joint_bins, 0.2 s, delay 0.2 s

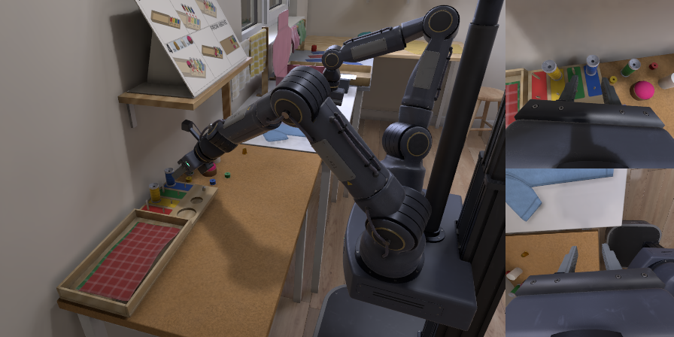R joints -31 -6 -38 114 -25 65 87, 344 -323 892, 9 0 -100, -99 -9 -9, 46. L joints -13 41 1 89 -75 18 -117, 670 93 845, 72 -11 -68, -16 -99 0, 43. Torso joints 362. Base. Camera 104 907 1405, 33 -80 -50, -93 -37 -1

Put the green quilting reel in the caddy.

128 128 128 128 128 128 128 106 132 137 144 119 138 131 104 108 128 128 128 128
